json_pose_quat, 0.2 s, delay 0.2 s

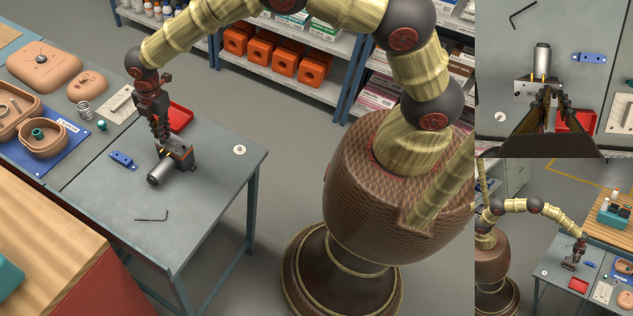R 708 127 114, 0 0 -100, 100 -4 0, 16. Base. Camera 198 716 1017, 23 -54 -81, -92 -39 -1
{"arm": {"position": [0.708, 0.127, 0.114], "rotation": [0.000, -0.720, -0.694, 0.001], "gripper": 0.016}, "base": [0.000, 0.000, 0.000]}

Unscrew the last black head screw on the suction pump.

{"arm": {"position": [0.712, 0.124, 0.114], "rotation": [0.000, -0.957, -0.290, 0.002]}}
